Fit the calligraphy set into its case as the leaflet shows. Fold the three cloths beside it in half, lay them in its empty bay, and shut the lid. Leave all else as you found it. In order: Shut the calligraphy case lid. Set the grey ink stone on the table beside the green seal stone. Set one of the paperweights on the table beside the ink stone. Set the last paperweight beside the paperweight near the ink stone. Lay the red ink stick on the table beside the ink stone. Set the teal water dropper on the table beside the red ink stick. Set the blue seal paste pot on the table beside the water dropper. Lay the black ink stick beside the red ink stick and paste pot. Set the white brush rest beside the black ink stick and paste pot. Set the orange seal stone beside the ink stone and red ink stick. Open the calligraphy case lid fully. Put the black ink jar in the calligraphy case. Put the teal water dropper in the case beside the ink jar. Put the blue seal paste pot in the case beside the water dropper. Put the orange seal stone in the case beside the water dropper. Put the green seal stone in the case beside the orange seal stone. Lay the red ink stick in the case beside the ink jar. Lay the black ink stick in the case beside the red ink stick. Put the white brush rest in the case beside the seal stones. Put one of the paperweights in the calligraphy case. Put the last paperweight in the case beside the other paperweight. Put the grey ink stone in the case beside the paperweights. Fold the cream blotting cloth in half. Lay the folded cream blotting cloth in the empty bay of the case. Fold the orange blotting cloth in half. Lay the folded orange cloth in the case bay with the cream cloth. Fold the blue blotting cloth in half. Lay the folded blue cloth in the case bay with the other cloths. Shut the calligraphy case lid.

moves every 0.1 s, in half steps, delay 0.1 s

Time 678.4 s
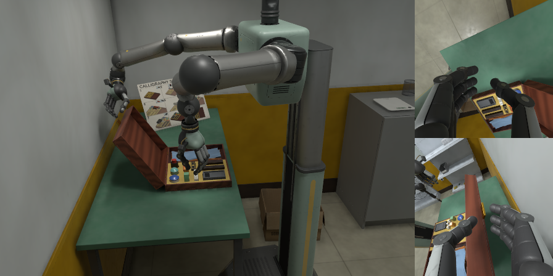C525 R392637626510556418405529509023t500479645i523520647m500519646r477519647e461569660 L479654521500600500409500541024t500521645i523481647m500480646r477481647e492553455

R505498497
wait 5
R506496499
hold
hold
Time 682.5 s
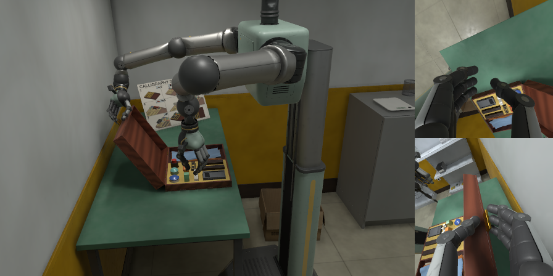C525 R396642616506556417403524509016t500484645i523515647m500518648r477515647e466575669 L479654520500600500409500541024t500521645i523481647m500480646r477481647e492553455

R553468500497500518500m500496498
R554466503496500522500
R555468501496498522500m500495498e570508566
R557472501497498520500m500495498e566502557
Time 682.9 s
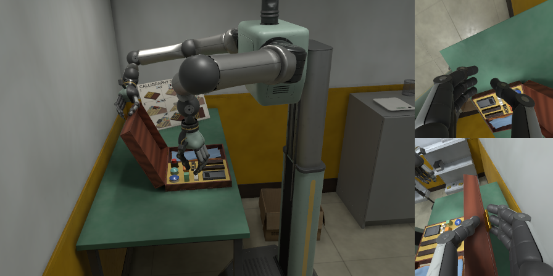C525 R405636617498554416401511509015t500484645i523515647m500517647r477515647e481581688 L479654521500600500409500541024t500521645i523481647m500480646r477481647e492553455

R557476501495500517500m500495498e567500551
R557478501495500519500m500495498e565494549
R557480501497498520500m500495498
R559482501497498520500
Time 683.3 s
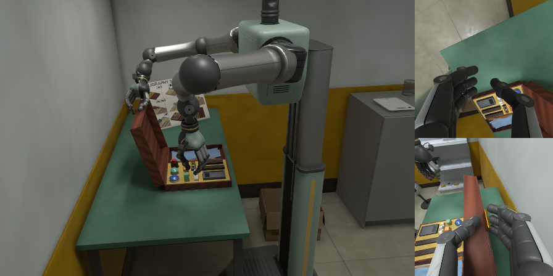C525 R417630617491552415400497508014t500484645i523515647m500516646r477515647e497580701 L479654521500600500409500541024t500521645i523481647m500480646r477481647e492553455

R561484500497498520500m500495499
R559486501497498518500
R559488501497498518500
R559492501497498520500
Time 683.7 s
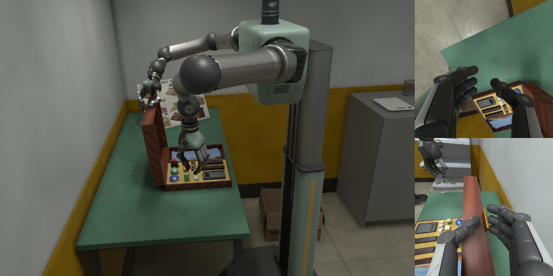C525 R429627618485549414402482507012t500484645i523515647m500514646r477515647e511575709 L479654521500600500409500541024t500521645i523481647m500480646r477481647e492553455

R561494502497498520500
R561496500497498518500m500498500
R561498500497498518500m500499500
R559500501499498520500
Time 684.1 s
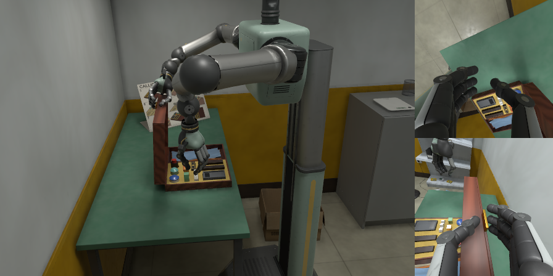C525 R441626618479544413405468506011t500484645i523515647m500513646r477515647e523566714 L479654521500600500409500541024t500521645i523481647m500480646r477481647e492553455

R561502502499496520500
R559504501499496518500
R557506501499498518500m500500499
R551506500499498516500
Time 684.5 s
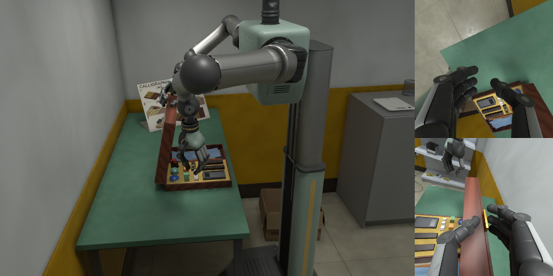C525 R455626619474540412412454505012t500484645i523515647m500513646r477515647e532555715 L479654521500600500409500541024t500521645i523481647m500480646r477481647e492553455

R543506499498498512500
R531506499499498508500m500500501
R522504500499500506500
R516504501501500506500m500500501
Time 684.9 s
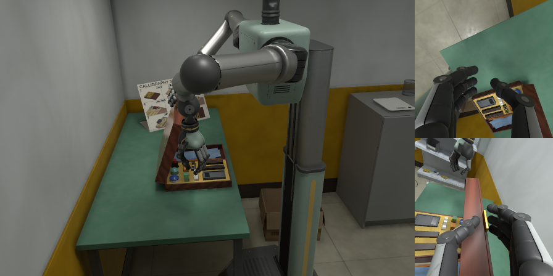C525 R462628619472537411415447504012t500484645i523515647m500514646r477515647e535552715 L479654521500600500409500541024t500521645i523481647m500480646r477481647e492553455

R514502498
R511500498
Rm500500499
hold
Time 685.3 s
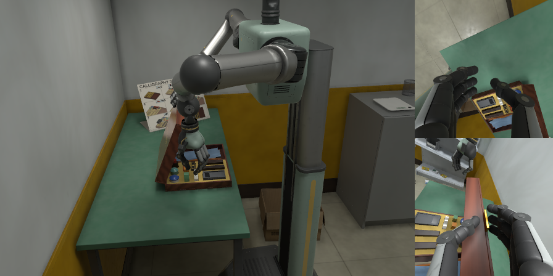C525 R465628619471537411417445504013t500484645i523515647m500515647r477515647e535550715 L479654521500600500409500541024t500521645i523481647m500480646r477481647e492553455

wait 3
R500498498500500502500
hold
hold
R503500496
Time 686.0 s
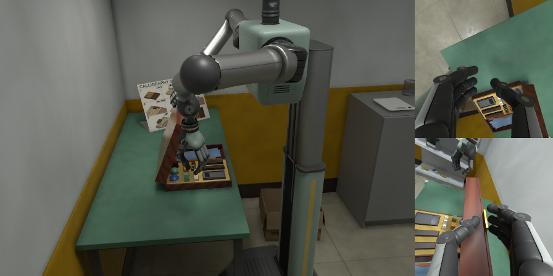C525 R464628619471536411417444504013t500484645i523515647m500515646r477515647e535550715 L479654521500600500409500541024t500521645i523481647m500480646r477481647e492553455

hold
hold
R508500499500500502500
R514502498499500504500
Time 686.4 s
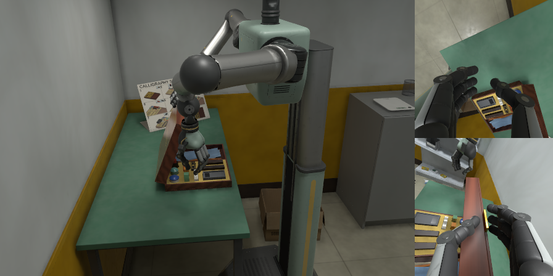C525 R464629619471536411417444504013t500484645i523515647m500515646r477515647e535551715 L479654521500600500409500541024t500521645i523481647m500480646r477481647e492553455

R520504499501498506500
R525506498501498506500
R531510499500500510500
R537512498500500512500
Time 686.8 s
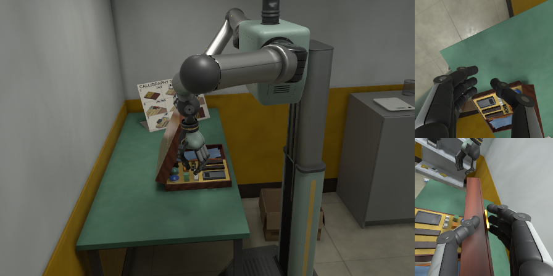C525 R469630619470535411421439504014t500484645i523515647m500515646r477515647e536549715 L479654521500600500409500541024t500521645i523481647m500480646r477481647e492553455

R547518498500498514500
R551522496499498516500
R553526498501498518500
R553526498501496518500
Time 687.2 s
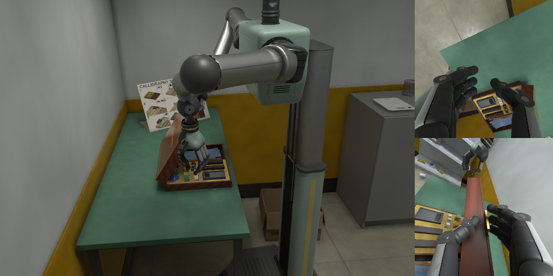C525 R480635619467531411429430502014t500484645i523515647m500515646r477515647e536549715 L479654521500600500409500541024t500521645i523481647m500480646r477481647e492553455

R551528498501496516500
R551532498503498517500
R549532500503498517500
R547534499503498517500
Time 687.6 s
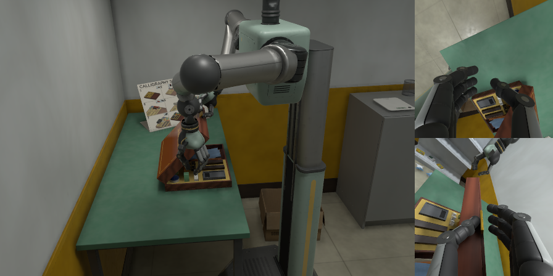C525 R489641619465528411437423500014t500484645i523515647m500515646r477515647e535552715 L479654521500600500409500541024t500521645i523481647m500480646r477481647e492553455

R545536499503498517500
R545538499504498515500
R543538499504498515500
R541540499506498515500
